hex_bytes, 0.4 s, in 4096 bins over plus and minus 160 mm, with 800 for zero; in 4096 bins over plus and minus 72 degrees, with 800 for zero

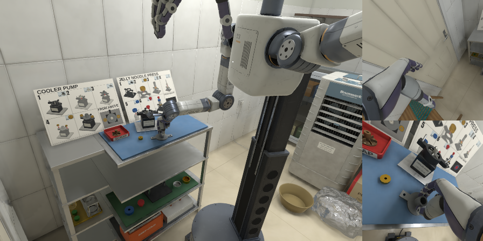R -73 635 1037, 0 100 0, -34 0 94, 24, tips 15 27 124, 24 66 125, 6 67 125, -10 40 65, -21 39 59. L 25 30 377, 0 100 0, 98 0 22, 96, tips 15 12 123, 21 -106 124, 4 -106 125, -13 -107 122, -28 -104 102. Camera 676, 3 47 88, 100 -6 0

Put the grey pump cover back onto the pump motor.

80680868E800800800EA780E8507E57EE7BD7ED8047C87ED8017FF7E480C8017DA800800800800800800000800800800800800800800800800800800800800800800
